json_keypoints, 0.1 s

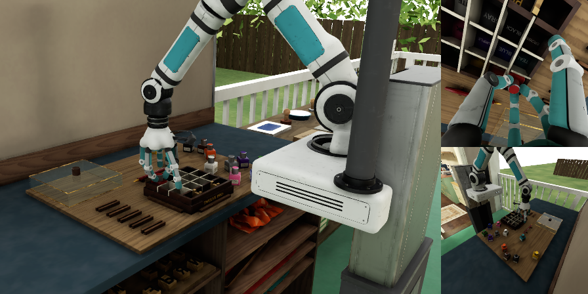R 540 124 76, -2 0 -100, 47 88 -1, 18, tips 0 -17 147, 90 -29 145, 9 13 147, -11 14 147, -89 -29 145. Base. Camera -302 942 560, 57 -76 -32, -79 -61 4
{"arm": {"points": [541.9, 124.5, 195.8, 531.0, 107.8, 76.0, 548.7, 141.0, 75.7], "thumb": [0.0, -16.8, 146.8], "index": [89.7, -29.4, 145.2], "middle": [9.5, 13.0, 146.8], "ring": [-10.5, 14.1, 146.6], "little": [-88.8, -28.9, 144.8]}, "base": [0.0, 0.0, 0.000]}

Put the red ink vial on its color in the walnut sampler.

{"arm": {"points": [541.1, 124.6, 191.6, 531.2, 109.3, 71.8, 547.5, 139.8, 71.5], "thumb": [0.0, -16.3, 146.3], "index": [89.5, -29.4, 145.3], "middle": [9.0, 13.0, 146.3], "ring": [-10.0, 14.1, 146.1], "little": [-89.3, -29.1, 144.9]}, "base": [-0.2, 0.0, 0.000]}
